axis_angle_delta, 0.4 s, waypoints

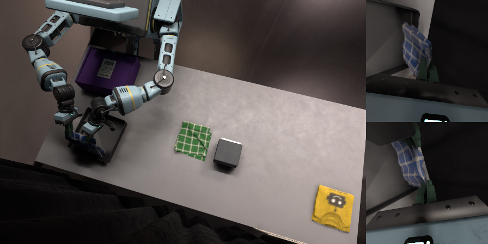R 747 -61 972, 72 9 -69, 69 -6 72, 3. L 758 36 963, 67 -29 -68, 70 -6 71, 3. Base. Camera 899 591 2142, -28 -12 -95, -26 96 -4

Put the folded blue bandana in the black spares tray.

right position: -10.3 1.0 -9.6; rotation: 0.15 0.93 -0.35 11.6; gripper: 0.0
left position: -9.5 1.1 -9.0; rotation: 0.13 0.93 -0.34 11.5; gripper: 0.0
base: 0.0 0.0 0.0
